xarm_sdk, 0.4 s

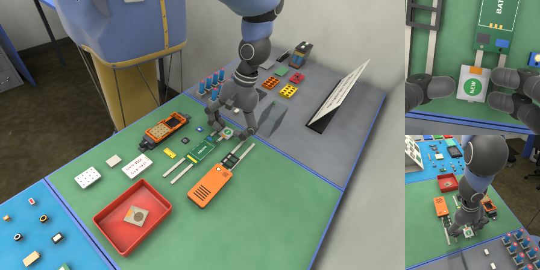R 628 -24 824, 2 -14 -99, -96 -27 2, 37, tips 0 -31 158, 15 29 160, -15 29 160. Camera 908 -416 1325, -47 47 -75, 64 76 8
arm.set_servo_cartesian([627.5, -24.3, 824.1, 178.9, -8.3, -73.9])
arm.set_gripper_position(205)
arm.move_thumb(0.0, -30.5, 158.3)
arm.move_index(15.2, 28.9, 160.2)
arm.move_middle(-15.2, 28.5, 159.7)

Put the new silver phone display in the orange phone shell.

arm.set_servo_cartesian([626.5, -27.5, 822.8, 178.9, -12.3, -70.6])
arm.set_gripper_position(203)
arm.move_thumb(0.0, -29.9, 158.4)
arm.move_index(15.2, 28.5, 160.0)
arm.move_middle(-15.2, 28.7, 159.6)
